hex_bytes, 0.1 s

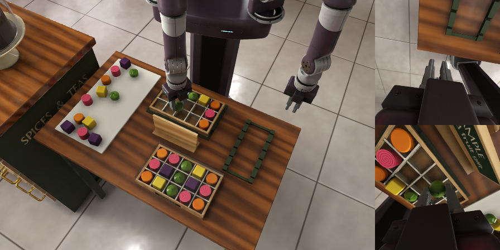R -36 863 626, 0 100 1, -85 0 -53, 37. L 381 826 587, 0 100 -1, -88 0 48, 16. Base. Camera 939, 0 85 52, 100 0 0

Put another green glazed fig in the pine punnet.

8377F6825800800800A3A800800800800800800D3A800800800
